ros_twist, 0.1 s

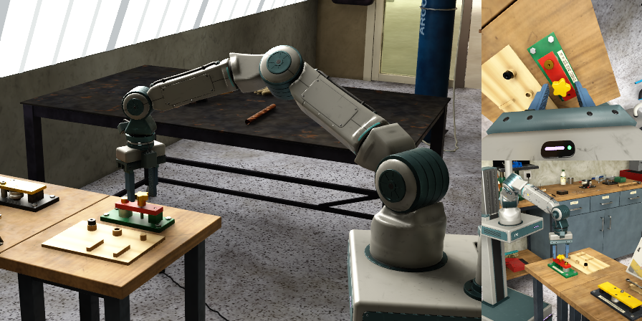R 662 -266 76, 0 0 -100, -70 -72 0, 51. Camera 248 1518 734, 9 -95 -30, -99 -10 1

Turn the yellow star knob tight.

twist: {linear: {x: 0.004, y: -0.004, z: -0.004}, angular: {x: 0.00, y: 0.01, z: 0.03}}
gripper: {position: 0.021}
